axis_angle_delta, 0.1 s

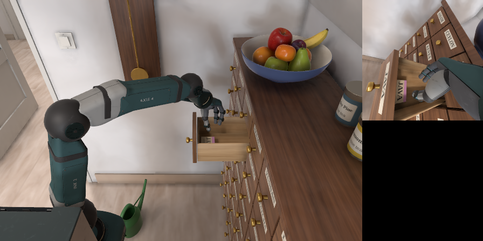R 400 -417 118, -14 -9 -99, 78 -62 -5, 37, tips 15 21 124, 22 72 126, 4 72 125. Camera -342 -355 752, 77 6 -64, 4 -100 -4

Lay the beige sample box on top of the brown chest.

position: -0.4 -1.8 -1.6; rotation: 0.39 -0.27 -0.88 7.4; gripper: 3.7; thumb: 0.1 -0.1 0.0; index: 0.0 0.0 0.0; middle: 0.1 0.1 -0.1
